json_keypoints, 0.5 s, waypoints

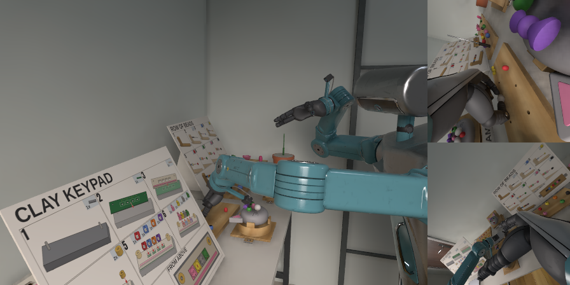R 478 -127 312, 30 95 -12, 86 -32 -39, 96, tips 15 -12 123, 21 106 124, 4 106 125. L 734 33 18, 51 9 -85, -18 98 0, 10, tips 17 -29 106, 18 -65 108, 6 -43 74. Camera 451 915 408, 27 -95 -18, -96 -27 0
{"right": {"points": [442.0, -240.4, 326.2, 428.0, -108.1, 334.7, 528.3, -145.5, 289.9], "thumb": [15.0, -12.0, 123.1], "index": [21.2, 105.6, 124.3], "middle": [4.0, 106.3, 125.3]}, "left": {"points": [672.0, 22.2, 120.4, 730.9, 48.0, 18.0, 736.2, 18.5, 18.1], "thumb": [17.3, -29.1, 106.2], "index": [17.9, -64.9, 108.0], "middle": [6.4, -43.3, 73.8]}}

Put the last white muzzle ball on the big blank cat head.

{"right": {"points": [441.8, -240.4, 326.3, 427.8, -108.1, 334.8, 528.2, -145.5, 290.2]}, "left": {"points": [671.9, 22.3, 120.2, 731.5, 44.5, 17.9, 735.6, 22.1, 17.9], "thumb": [17.3, -34.1, 106.2], "index": [17.9, -59.9, 108.0], "middle": [6.4, -43.5, 73.6]}}
